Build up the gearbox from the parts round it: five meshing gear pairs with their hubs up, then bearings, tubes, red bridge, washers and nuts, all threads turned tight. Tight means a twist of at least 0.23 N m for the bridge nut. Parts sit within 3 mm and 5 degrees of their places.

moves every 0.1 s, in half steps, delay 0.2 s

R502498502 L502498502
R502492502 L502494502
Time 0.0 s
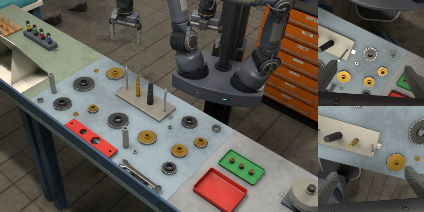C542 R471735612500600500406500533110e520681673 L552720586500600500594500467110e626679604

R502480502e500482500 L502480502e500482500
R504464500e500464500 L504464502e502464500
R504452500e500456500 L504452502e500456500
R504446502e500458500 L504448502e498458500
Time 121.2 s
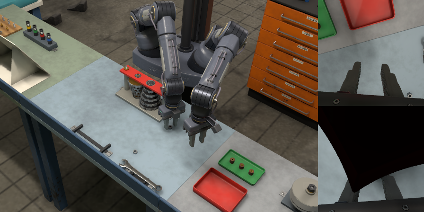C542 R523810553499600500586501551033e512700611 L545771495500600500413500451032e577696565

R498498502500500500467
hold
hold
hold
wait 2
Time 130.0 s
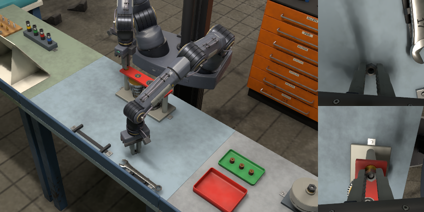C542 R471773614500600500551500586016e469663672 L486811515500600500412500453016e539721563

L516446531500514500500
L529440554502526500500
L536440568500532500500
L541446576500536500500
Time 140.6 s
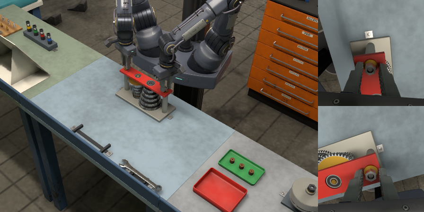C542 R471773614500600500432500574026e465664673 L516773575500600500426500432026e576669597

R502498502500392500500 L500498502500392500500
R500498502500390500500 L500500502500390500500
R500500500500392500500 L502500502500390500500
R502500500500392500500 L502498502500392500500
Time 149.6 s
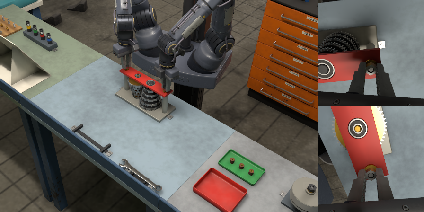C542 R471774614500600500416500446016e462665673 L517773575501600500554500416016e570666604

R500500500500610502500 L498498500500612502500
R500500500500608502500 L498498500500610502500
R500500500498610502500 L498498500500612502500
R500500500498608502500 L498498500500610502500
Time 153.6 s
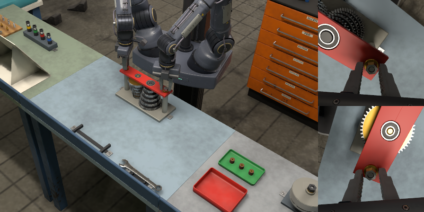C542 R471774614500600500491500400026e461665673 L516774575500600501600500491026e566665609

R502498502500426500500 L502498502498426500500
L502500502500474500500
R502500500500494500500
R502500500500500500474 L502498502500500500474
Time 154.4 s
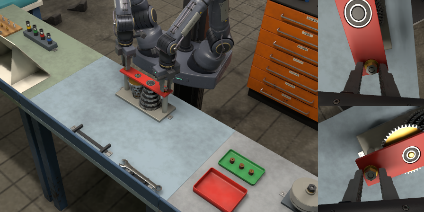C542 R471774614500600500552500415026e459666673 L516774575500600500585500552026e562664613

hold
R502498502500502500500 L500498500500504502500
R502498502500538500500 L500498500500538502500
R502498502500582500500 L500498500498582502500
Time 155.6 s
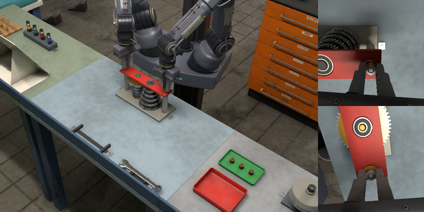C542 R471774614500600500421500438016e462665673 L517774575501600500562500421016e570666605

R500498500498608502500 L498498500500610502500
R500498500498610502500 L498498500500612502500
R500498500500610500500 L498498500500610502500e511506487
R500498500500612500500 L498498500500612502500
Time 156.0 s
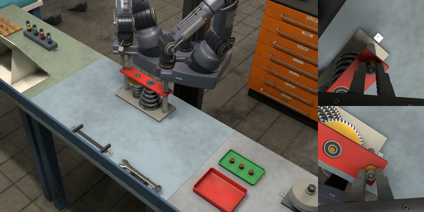C542 R471774614500600500401500516016e463664673 L517774575501600500483500401016e573667600

R500498500500608502500 L498498500500610500500
R500498500500610502500 L498498500500612500500
R498498500500612502500e518494497 L498498502500612502500
R498498500500612502500 L498498502500612502500
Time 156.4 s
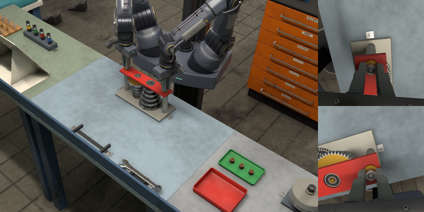C542 R471774614500600500445500584016e465664672 L517774575501600500416500446016e576669597

R498498500500610502500 L498498502500610502500
R498498500500608502510 L498498502500608502510
R498498502500572502500 L500498502500572500500
R498498502500528502500 L500498502500528500500
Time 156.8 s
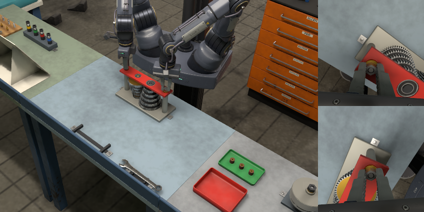C542 R471774614501600500527500596016e468663672 L517774575500600500404500527016e579671593

hold
hold
L500500502
R502500502500496502500 L502500502500496500500
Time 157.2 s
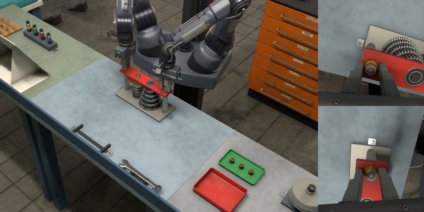C542 R471774613500600500548500588026e469663671 L516774575500600500412500548026e580672591

R502500502500462500500 L502500502500462500500
R502498502500418500500 L502498502500418502500
R500498502500396500500 L500498502500396502500
R500498502500392500500 L500498502500392500500
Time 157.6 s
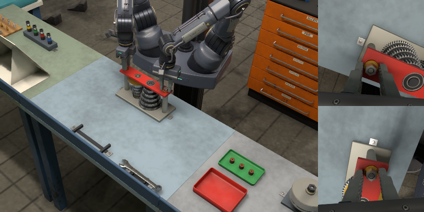C542 R471774613500600500528500596026e469663671 L516774575500600500404500528026e579672592

R500500502500390500500 L500498502500390500500
R502500502500390500500 L500498502500390500500
R502498502500392500500 L502500502500392498500
R500498502502388500500 L502500502500390500500
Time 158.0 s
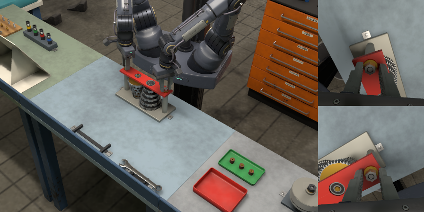C542 R471774614500600500449500586026e466663672 L516774575499600500414499449026e577669596

R500500502502390500500 L500500502500390500500
R502500502500390498500 L500498502500390500500
R502498502500392498500 L500498502500392500500e481492523
R500498502500388500500 L502498502500388500500
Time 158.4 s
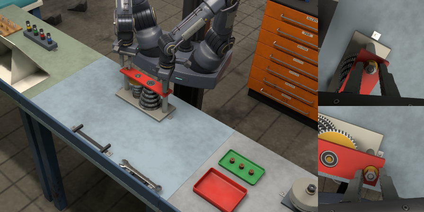C542 R471774614500600500402500520026e464664672 L516774575500600500480500402026e574668599

R500498502500390500500 L502498502500390500500
R502498502500390500500 L502500500500390500500
R502500500500390500500 L502500500500392500500
R500500502500388500500 L502498502500390500500
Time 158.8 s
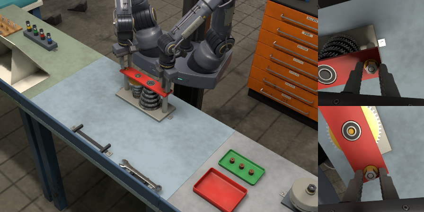C542 R471774614500600500420500440026e462665673 L516774575500600500560500420026e570666604

R500498502500390500500 L500498502500390500500
R502498502500392500500 L500500502500390500500
R502498500500390500500 L502500502500390500500
R502500502500394500500 L502498502500394500500
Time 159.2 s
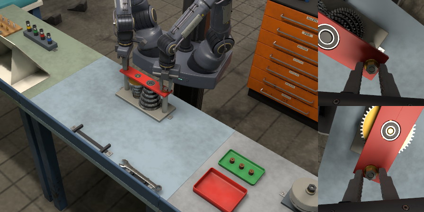C542 R471774614500600500491500400026e460665673 L516774575500600500600500491026e567665608

R502500502500428500500 L502498502500428500500
R502498502500472500500 L502498502500474500500
hold
hold
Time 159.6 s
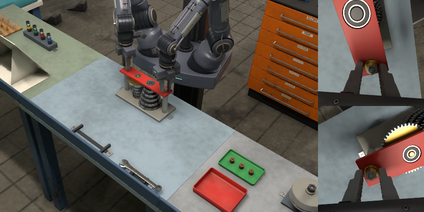C542 R471774614500600500552500414026e459666673 L516774575500600501586500552026e563665613

R500500502500502500474 L502500502498500500474
hold
L500498502500500500500
L500498500
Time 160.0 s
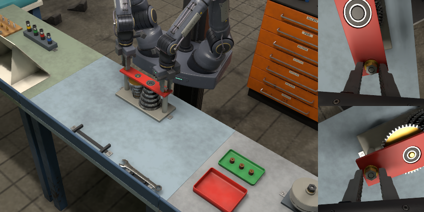C542 R471774614500600500552500415026e459666673 L516774575500600500585500552025e563665613

hold
R502498502
R502498502500502500500 L500498500500504500500
R502498502500536500500 L500498500500538500500
R502498502500582500500 L500498500500582500500
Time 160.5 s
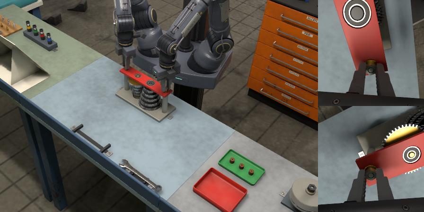C542 R471774614500600500552500415016e459666673 L517774575500600500585499552016e563665613

R502498502500606500500 L500498500500606502500
R502498502500610500500 L500498500500610502500
R502498500498608500500 L500498500500610500500
R502498500498610502500 L500498500500612500500
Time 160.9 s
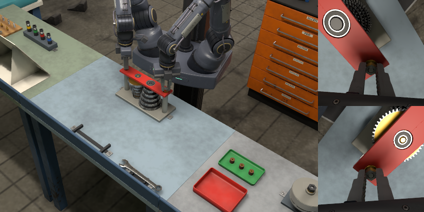C542 R471774614500600500503500400016e460666673 L517774575500600500600500504016e566665609

R502498500500612502500 L498498500500614502500
R502498500500612500500 L498498500500614502500
R502498500498610500500e514494497 L498498500500612502500e511504483
R500498500498608500500 L498498500500610502500
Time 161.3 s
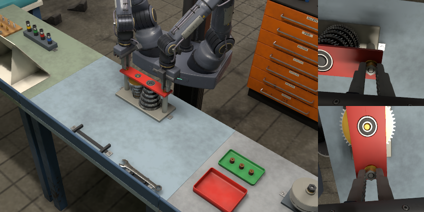C542 R471774614500600500428500430016e461665673 L517774575501600500570500429016e570666604

R500498500498612502500 L498498500500614500500
R500498498500612502500 L498498500500614500500
R500498498500610502500 L498498500500612502500
R500498498498610502500 L498498500500612502500
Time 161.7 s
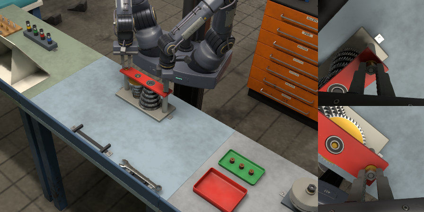C542 R471774614500600500400500506016e464664672 L517774575501600500494500400016e572667601

R500498500498612502500 L498498500500614502500
R498498500498610502500 L498498500500612502500
R498498500498612502500 L498498500500614500500
R498498500498608502500 L498498500500610500500
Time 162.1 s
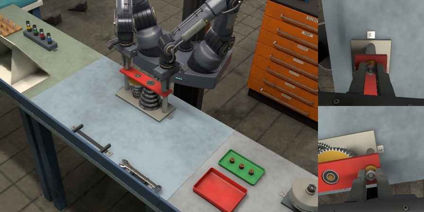C542 R471774614500600501437500578016e466663672 L517774575500600500422500437016e576669596

R498498500500610502500 L498498500500612502500
R498498500500608502510 L500498500500610502510
R498498502500572502500 L500498500500574500500
R498498502500528502500 L500498500500530500500
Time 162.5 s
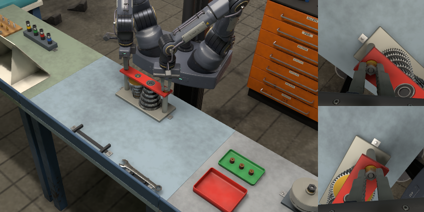C542 R471774614501600500517500599016e468663671 L517774575500600500401500516016e579671592

hold
R500500502500496500500 L500498502500498502500
R502500502500462500500 L500498504500462500500
R502498502500418500500 L500500502500418500500
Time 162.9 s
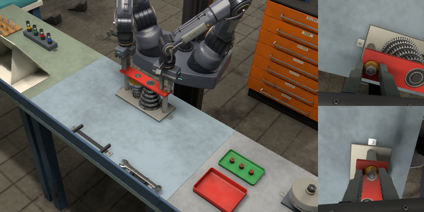C542 R471774613500600500548500588026e469663671 L516774575500600500412500548026e580672590

R500498504500394500500 L500500502500396500500
R500500502500390500500 L502498502500390500500
R500500502500392500500 L502498502500390500500
R502498502500390500500 L502498502500390500500
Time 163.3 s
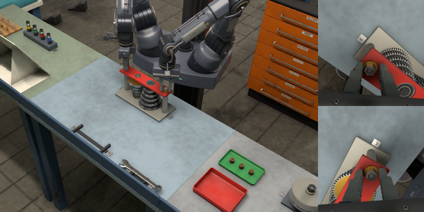C542 R471774614500600500498500600026e467663672 L516774575500600500400500498026e578671593

R502498502500390500500 L500498502500392500500e481490523
R502500502500390500500 L500498502500390500500
R500500502500390500500 L500498502500390500500
R500498500500390500500 L502500502500390498500
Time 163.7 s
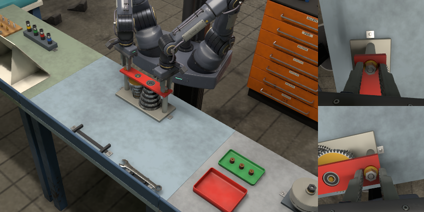C542 R471774614500600500425500566026e465664672 L516774575500600500434500425026e575669597

R502498500502390500500 L502500502500390498500
R502498502502390500500 L502500502500390500500
R500498502500390500500 L502498502500390500500
R500500502500392500500 L500498502500392500500
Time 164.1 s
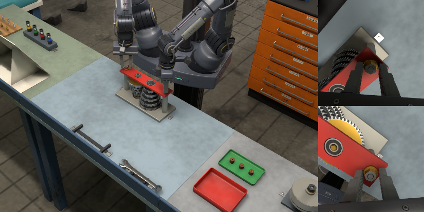C542 R471774613500600500401500488026e463664672 L516774575500600500511500401026e572667601

R502500502500388500500 L500498502500388500500
R502498502500390498500 L502500502500390500500
R502498502500390500500 L502500502500390500500
R502498502500392500500 L502498502500392500500
